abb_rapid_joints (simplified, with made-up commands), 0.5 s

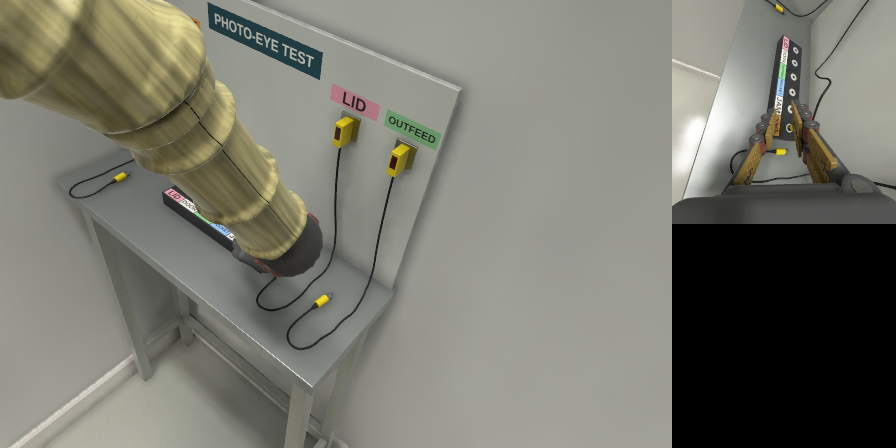R joints 15 1 76 72 85 42 -8, 633 32 108, 50 56 -66, 81 -3 58, 25. Torso joints 341. Camera 173 -290 663, 70 24 -68, 43 -89 13
MoveAbsJ [15.0,0.7,75.9,72.4,85.5,42.3,-8.3], v10, fine, tool0;
g_MoveTo 24.9;
Set_torso [341.0];

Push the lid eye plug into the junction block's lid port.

MoveAbsJ [9.0,8.3,60.3,72.6,44.3,33.1,-1.7], v150, fine, tool0;
